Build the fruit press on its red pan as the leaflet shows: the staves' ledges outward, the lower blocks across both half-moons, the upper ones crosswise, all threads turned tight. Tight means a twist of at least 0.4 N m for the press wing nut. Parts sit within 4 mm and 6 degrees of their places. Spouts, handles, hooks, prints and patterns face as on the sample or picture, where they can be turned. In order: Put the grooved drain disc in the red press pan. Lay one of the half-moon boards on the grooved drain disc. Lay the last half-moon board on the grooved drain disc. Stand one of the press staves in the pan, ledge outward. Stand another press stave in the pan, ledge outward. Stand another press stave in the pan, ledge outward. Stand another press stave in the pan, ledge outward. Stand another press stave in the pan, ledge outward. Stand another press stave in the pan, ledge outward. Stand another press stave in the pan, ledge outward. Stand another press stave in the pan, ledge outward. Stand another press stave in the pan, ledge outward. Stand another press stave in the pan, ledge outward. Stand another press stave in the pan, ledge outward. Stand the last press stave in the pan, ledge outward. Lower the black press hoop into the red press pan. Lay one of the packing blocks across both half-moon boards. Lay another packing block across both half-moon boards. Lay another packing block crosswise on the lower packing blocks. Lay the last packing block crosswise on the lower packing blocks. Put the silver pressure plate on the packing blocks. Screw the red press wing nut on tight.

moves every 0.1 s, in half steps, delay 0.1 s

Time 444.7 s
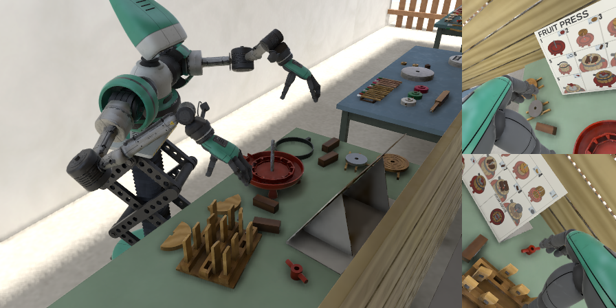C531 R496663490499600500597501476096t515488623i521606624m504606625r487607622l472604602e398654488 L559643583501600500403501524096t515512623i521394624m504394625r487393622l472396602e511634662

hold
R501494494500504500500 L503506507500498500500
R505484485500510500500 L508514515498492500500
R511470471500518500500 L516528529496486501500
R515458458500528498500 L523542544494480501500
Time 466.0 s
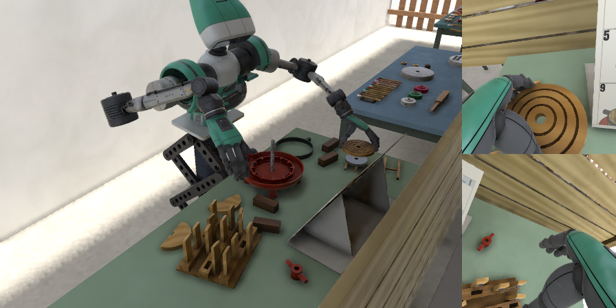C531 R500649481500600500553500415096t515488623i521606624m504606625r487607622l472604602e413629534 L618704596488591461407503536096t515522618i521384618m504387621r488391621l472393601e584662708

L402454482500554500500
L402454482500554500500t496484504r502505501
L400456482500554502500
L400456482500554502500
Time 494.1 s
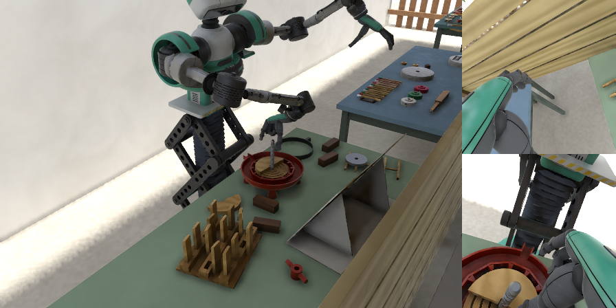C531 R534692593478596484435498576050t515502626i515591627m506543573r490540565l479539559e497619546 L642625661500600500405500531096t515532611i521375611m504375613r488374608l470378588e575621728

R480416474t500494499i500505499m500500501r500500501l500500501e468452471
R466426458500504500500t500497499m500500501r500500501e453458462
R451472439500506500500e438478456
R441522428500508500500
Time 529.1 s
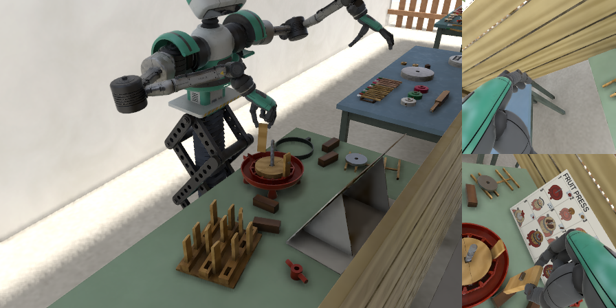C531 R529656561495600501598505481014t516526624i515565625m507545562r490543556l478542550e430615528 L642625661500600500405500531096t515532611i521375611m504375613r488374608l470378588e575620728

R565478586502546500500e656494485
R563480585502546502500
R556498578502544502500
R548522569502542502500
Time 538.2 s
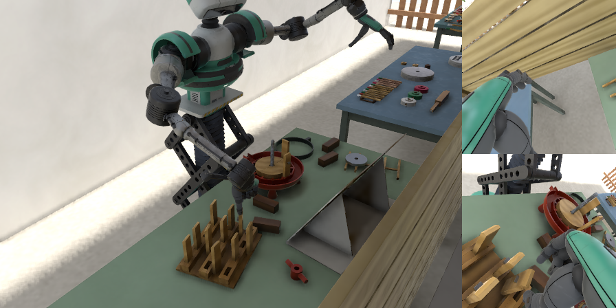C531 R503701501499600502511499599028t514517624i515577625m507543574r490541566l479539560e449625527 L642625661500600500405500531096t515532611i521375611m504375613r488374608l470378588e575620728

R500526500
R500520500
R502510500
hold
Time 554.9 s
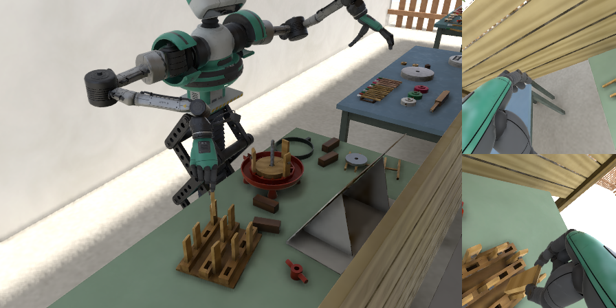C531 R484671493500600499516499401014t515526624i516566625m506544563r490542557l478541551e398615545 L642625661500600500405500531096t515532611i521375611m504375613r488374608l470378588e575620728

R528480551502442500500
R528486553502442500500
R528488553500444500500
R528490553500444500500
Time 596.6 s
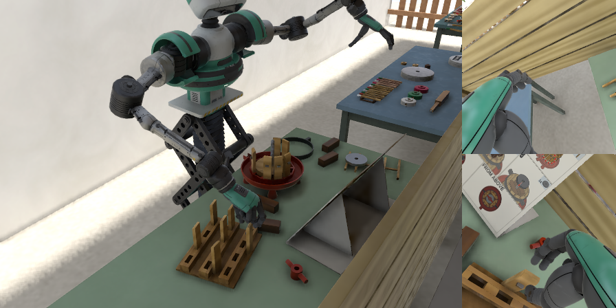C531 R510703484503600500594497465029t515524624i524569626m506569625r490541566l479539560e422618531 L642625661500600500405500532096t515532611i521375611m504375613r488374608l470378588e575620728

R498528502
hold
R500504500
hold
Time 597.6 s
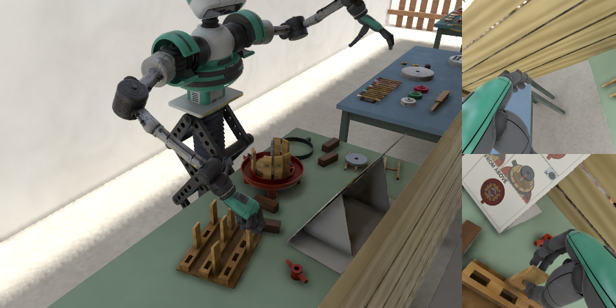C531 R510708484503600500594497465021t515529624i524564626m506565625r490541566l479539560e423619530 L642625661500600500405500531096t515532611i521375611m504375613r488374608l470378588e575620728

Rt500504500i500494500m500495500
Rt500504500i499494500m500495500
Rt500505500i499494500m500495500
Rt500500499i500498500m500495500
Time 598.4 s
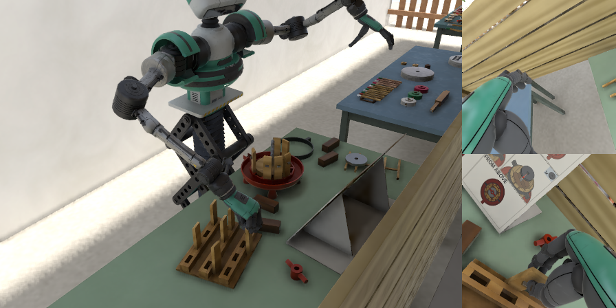C531 R510708484503600500594497465007t515533624i524555626m506555626r490541565l479539559e423619530 L642625661500600500405500531096t515532611i521375611m504375613r488374608l470378588e575620728

R500484502t503527489m499489494r500500497
R500468500r500500497l501501498
R500452500l500500498
R500440502r500500497l500500498
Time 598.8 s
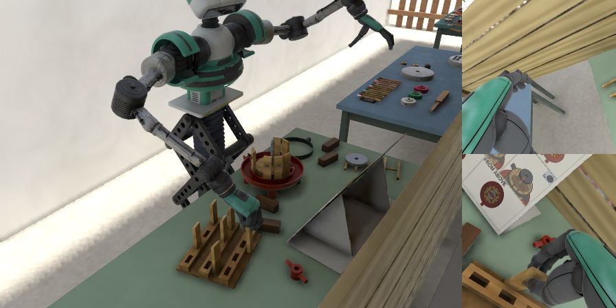C531 R510704484503600500594497465005t515535624i525555626m506556625r490540562l479540556e421618531 L642625661500600500405500531096t515532611i521375611m504375613r488374608l470378588e575620728

R501432506500502500500r500500497l500500498
R506432515500506500500
R518442539502516498500r500501497l500501498
R530454566504528499500
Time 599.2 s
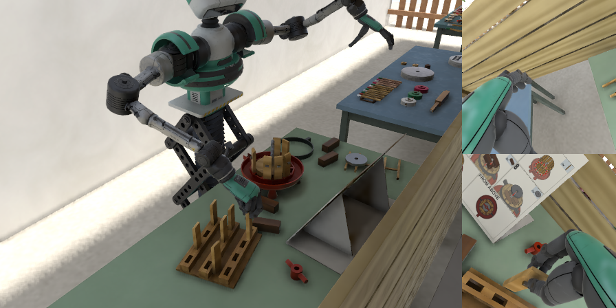C531 R510692486503600499593497463005t515535624i525555626m506556625r490540559l479540553e417616533 L642625661500600500405500531096t515532611i521375611m504375613r488374608l470378588e575620728

R539466585506536499500
R543474594507538497500r499501499l500501499
R543476596505540497500
R543476596505540497500
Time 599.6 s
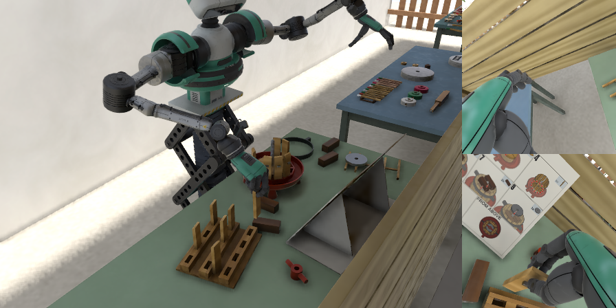C531 R519683504505600502580497440005t515535624i525555626m506556625r490542557l478541552e416615533 L642625661500600500405500531096t515532611i521375611m504375613r488374608l470378588e575620728

R541472596505540495500i496486494m499488493r500502499l500501499
R539468598505538495500e550492480
R535464597503536496500e564488478
R533460597503534496500e575486478
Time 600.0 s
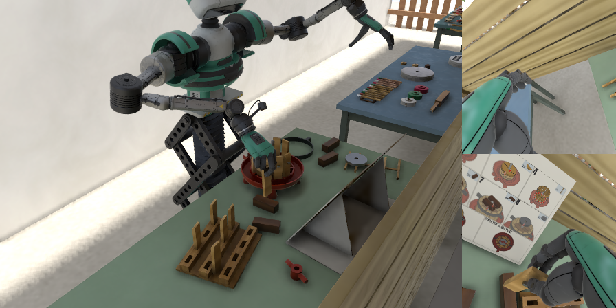C531 R527677524509600502561496421005t514535624i524555626m506555625r490543556l478542551e426614529 L642625661500600500405500531096t515532611i521375611m504375613r488374608l470378588e575620728

R531456596503532496500 Le500498500
R527454596504530499500
R525448595504528499500
R522452599502528498500
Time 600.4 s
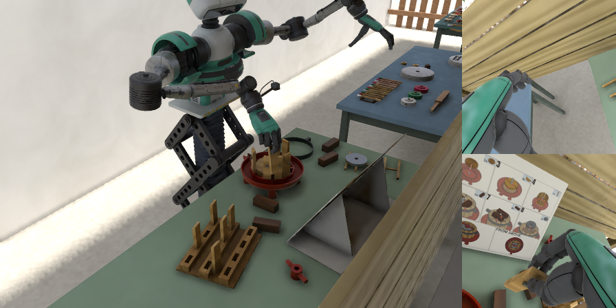C531 R533668544512599501541496409005t514535624i524555626m506555625r490543556l478542551e444610526 L642625661500600500405500531096t515532611i521375611m504375613r488374608l470378588e575620728

R520454601502528498500
R516458602502526498500e618474519
R510462603502522500500e616448533
R507462605502518500500e610424546 Le500498502
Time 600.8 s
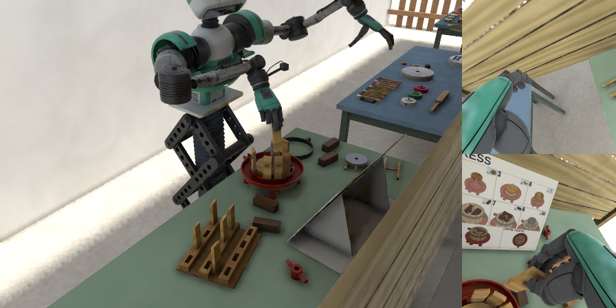C531 R537659564514599499523496403005t514535624i524555626m506555625r490544556l478542551e468604530 L642625661500600500405500531096t515532611i521375611m504375613r488374608l470378588e575620728

R501472608502516502500e602416559
R493490608502512502500e593416574
R485516603499506504500e584428579
R477540593501500506500e576464571
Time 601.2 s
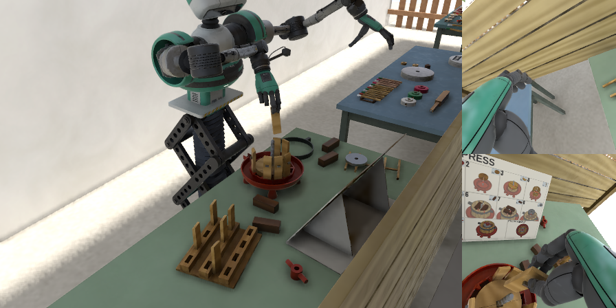C531 R537654586514599498513496401005t514535624i524555626m506555625r490544556l478542551e488587544 L642625661500600500405500531096t515532611i521375611m504375613r488374608l470378588e575620728

R472558583501494506500
R471566568501492506500
R478582545501492504500
R486596524t505526490
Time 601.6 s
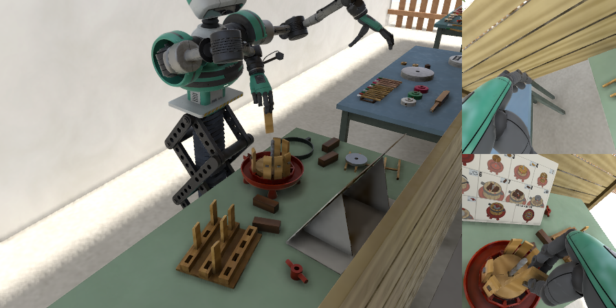C531 R531667602510599497517496402005t514535624i524555626m506555625r490544556l478542551e501591555 L642625661500600500405500531096t515532611i521375611m504375613r488374608l470378588e575620728

R492594513502496502500
R493580507
R495558505500498500500e518528515
R495540503e514516516
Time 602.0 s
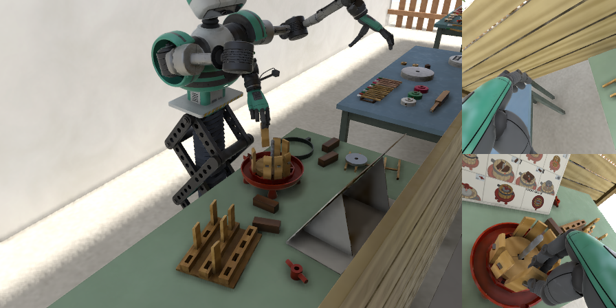C531 R529685605509600498519496402005t515535624i524555626m506555625r490544556l478542551e507601558 L642625661500600500405500531096t515532611i521375611m504375613r488374608l470378588e575620728

R498520502e507504509
Re500504498
hold
hold
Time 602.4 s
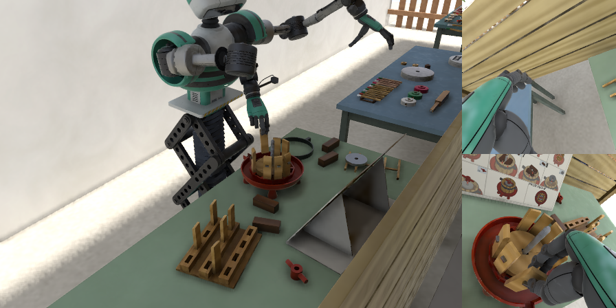C531 R529689605509600498520496402005t515535624i524555626m506555625r490544556l478542551e508601560 L642625661500600500405500531096t515532611i521375611m504375613r488374608l470378588e575620728

R504502488502500498500
R506508477505500497500e479512466
R507510471507500495500e469524452
R505510470507500495500e467534454
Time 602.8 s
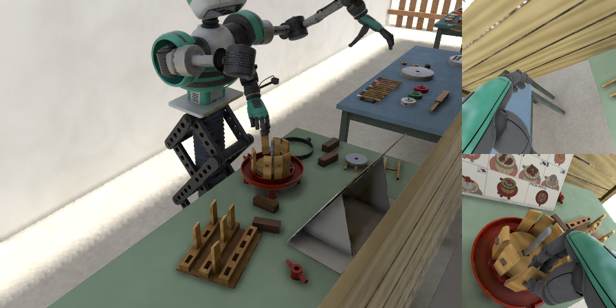C531 R530690602511599500520498402005t515535624i524555626m506555625r490544556l478542551e504604554 L642625661500600500405500532096t515532611i521375611m504375613r488374608l470378588e575620728

R503512480e477530468
R499512494e492526489
R498506500e498512498
R496502501e498506498
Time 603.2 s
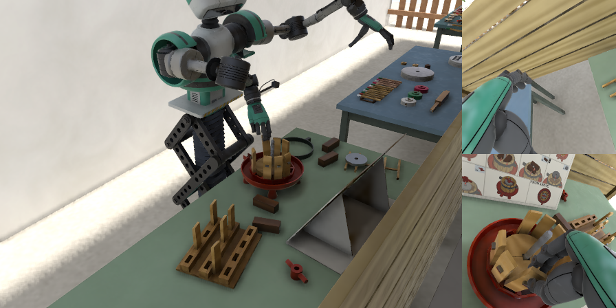C531 R530693599512599503520500402005t515535624i524555626m506555625r490544556l478542551e501609550 L642625661500600500405500531096t515532611i521375611m504375613r488374608l470378588e575620728

R494500499
R494500499
R496504499
R500506500500500502500
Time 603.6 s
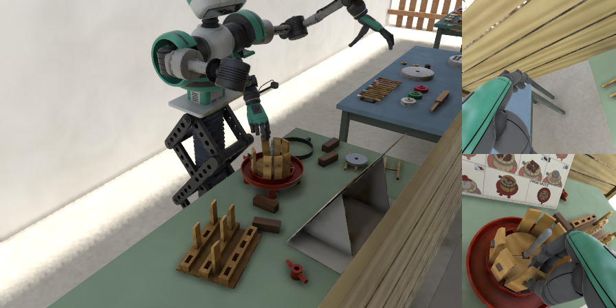C531 R529693599512599503520500402005t515535624i524555626m506555625r490544556l478542551e501609550 L642625661500600500405500531096t515532611i521375611m504375613r488374608l470378588e575620728

R505506505499500506500
R509504510499500508500
R509504510499500508500
R509504508499500508500
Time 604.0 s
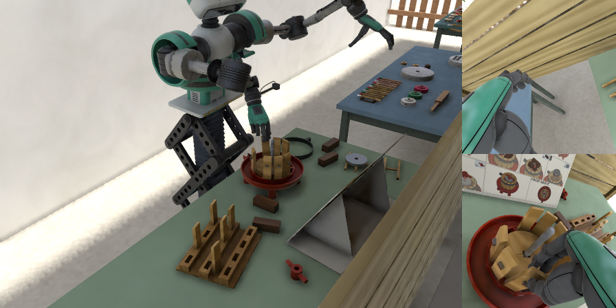C531 R530694600509600502520500402005t515535624i524555626m506555625r490544556l478542551e502610551 L642625661500600500405500531096t515532611i521375611m504375613r488374608l470378588e575620728

R508506503499500506500
R506508499499500504500
R505510497499500506500t504527489i496485494m500489495
R507508495499500506500
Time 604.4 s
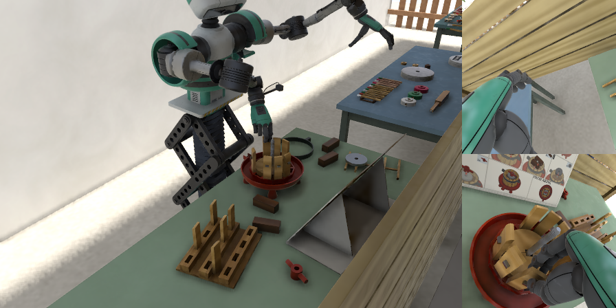C531 R531696600504600501520500402005t515535624i524555626m506555625r490544556l478542551e503612553 L642625661500600500405500531096t515532611i521375611m504375613r488374608l470378588e575620728

R505506497
hold
hold
Rt502520493i499488496m499492496
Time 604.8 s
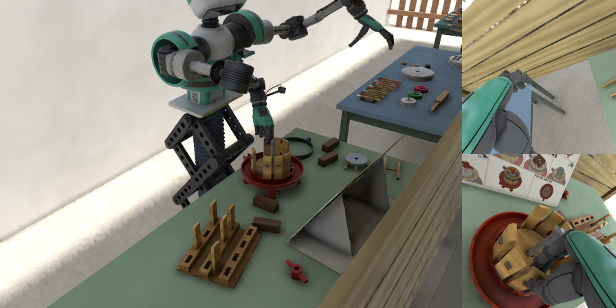C531 R532697600502600501520500402005t515535624i522556626m507555625r490544556l478542551e504612553 L642625661500600500405500531096t515532611i521375611m504375613r488374608l470378588e575620728

Rt501507498i500496499m500497499
Rt500499500i500501500m500501500
Rt500499500m500501500
Rt500499500i499502500m500502500
Rt500498500i499502500m500502500
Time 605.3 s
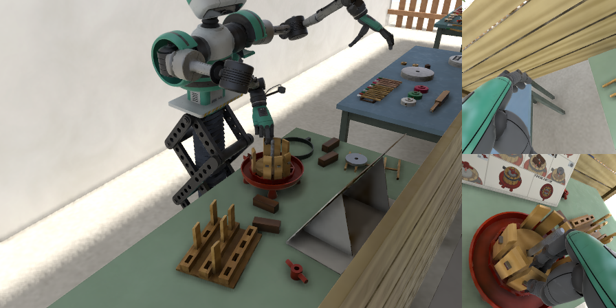C531 R532697600502600501520500402009t515533625i522557626m507557626r490544556l478542551e504612553 L642625661500600500405500531096t515532611i521375611m504375613r488374608l470378588e575620728

Rt500495499i499507499m500506499r500499501l500499501
Rt500490499i501512499m500511499r500499502l501497503
Rt500493500m500510500r500499505l500499504
Ri502506500r500497505l501498504
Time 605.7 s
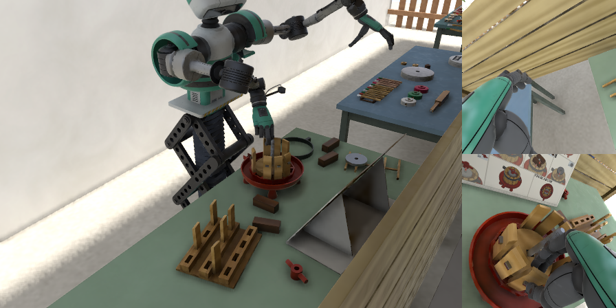C531 R532697600502600501520500402028t515525624i522568625m507567625r490542558l478540553e504612553 L642625661500600500405500531096t515532611i521375611m504375613r488374608l470378588e575620728

Rr500498506l501499505
Rr500499505
R500496500l500500504
R500484500r500500502l500500502
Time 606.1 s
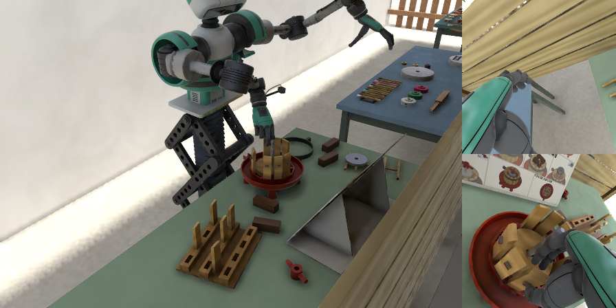C531 R532697600502600501520500402030t515524624i523570626m507569625r490540565l479539558e504612553 L642625661500600500405500531096t515532611i521375611m504375613r488374608l470378588e575620728

R500470500
R500454500r500500501
R501442496e488464488
R509436479500496500500e477454480
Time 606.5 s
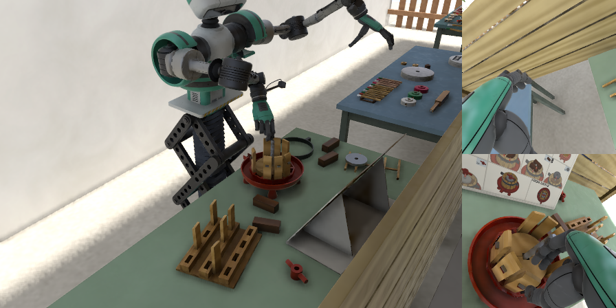C531 R532688600502600501520500402030t515524624i523570626m507569625r490540566l478539559e502607551 L642625661500600500405500531096t515532611i521375611m504375613r488374608l470378588e575620728

R521438459500492500500
R533448434500488502500
R538460415498484500500
R540482403498482500500e432472455
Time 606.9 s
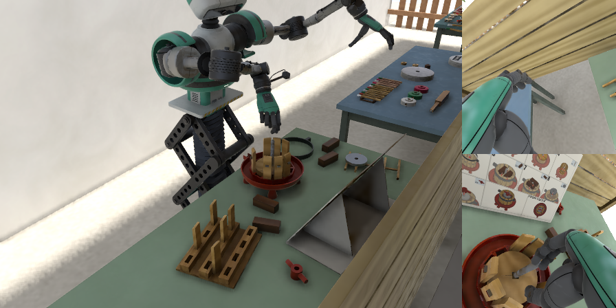C531 R537678590502600501526500403030t515524624i523570626m507569625r490540566l478539559e495600545 L642625661500600500405500531096t515532611i521375611m504375613r488374608l470378588e575620728

R538500401498482500500e436486459
R533510398498480500500e433496461
R527516397498478500500e431500462
R515518393498476500500e427504466
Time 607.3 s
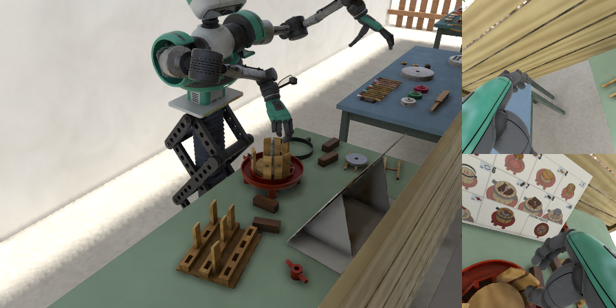C531 R545679566501600500541500409030t515524624i523570626m507569625r490540566l478539559e478597535 L642625661500600500405500531096t515532611i521375611m504375613r488374608l470378588e575620728

R505520393498476500500e420506467
R495520392498476498500e419510473
R489522393500478498500
R483520396500478498500e410530477
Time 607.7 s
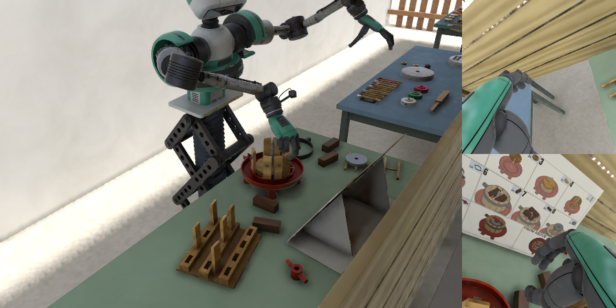C531 R546683544502600500556499417030t515524624i523570626m507569625r490540566l478539559e461599529 L642625661500600500405500532096t515532611i521375611m504375613r488374608l470378588e575619728

R472524400498476500500e404546482
R459522402498474500500e400542490
R449520405498476500500e403532498
R437518413498476498500e399532508
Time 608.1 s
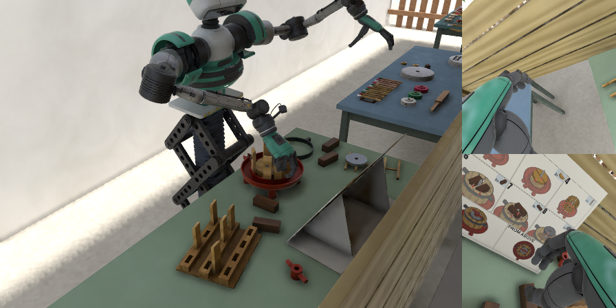C531 R538687524502600500570499428030t515524624i523570626m507569625r490540566l478539559e442607526 L642625661500600500405500532096t515532611i521375611m504375613r488374608l470378588e575620728

R428522419498476500500e400532514
R420520428498476500500e405524521
R415522436498478500500e413522526
R410518441498480500500
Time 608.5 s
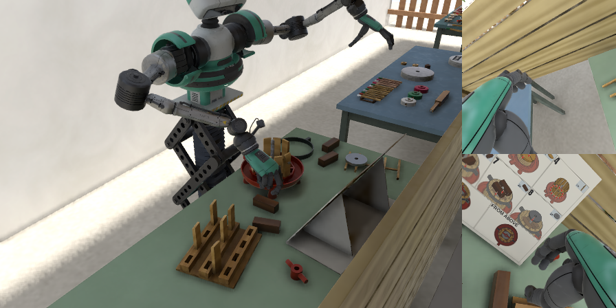C531 R524691510502600499580498440030t515524624i523570626m507569625r490540566l478539559e427611529 L642625661500600500405500532096t515532611i521375611m504375613r488374608l470378588e575620728

R405518446500480500500
R404518452500480500500
R404518458498480500500
R413516464498482500500
